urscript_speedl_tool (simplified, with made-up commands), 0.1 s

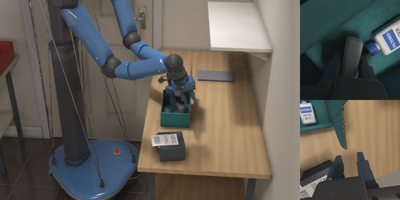R 176 1032 1607, 35 92 16, 94 -34 -8, 28. L 137 1213 1830, 12 98 -14, -77 0 -64, 36. Base. Camera 1241, 0 54 84, 100 0 0

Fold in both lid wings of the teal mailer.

right: speedl(in_tool([0.000, 0.000, 0.000, 0.00, 0.00, 0.00]), a=5)
right: rq_move(179)
left: speedl(in_tool([0.015, 0.000, -0.076, 0.00, 0.00, 0.00]), a=5)
left: rq_move(158)
set_base([0.000, 0.000, 0.00])
